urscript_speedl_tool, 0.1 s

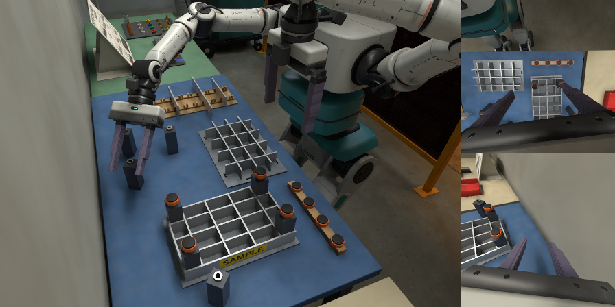R -262 543 585, -17 66 -73, -98 0 22, 60. L 126 388 607, 0 100 0, 48 0 -88, 128. Base. Camera 687, 0 64 76, 100 0 0

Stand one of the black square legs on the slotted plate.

speedl(in_tool([-0.163, 0.092, -0.107, 0.16, -0.83, -0.18]), a=5) # right
rq_move(135) # right
speedl(in_tool([0.000, 0.000, 0.000, 0.00, 0.00, 0.00]), a=5) # left
rq_move(0) # left
set_base([0.000, 0.000, 0.00])
